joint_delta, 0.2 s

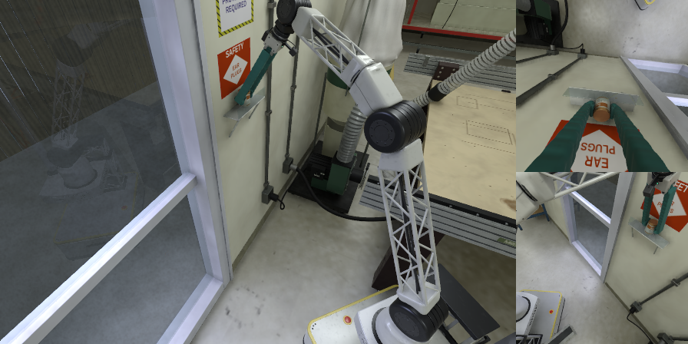R joints 75 24 46 13 83 -25, 407 -924 1308, 33 -38 -87, 75 66 0, 53. Torso joints 196. Camera 757 170 1868, -26 -70 -67, -94 35 0

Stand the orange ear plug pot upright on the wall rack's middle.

R500498510500493498490
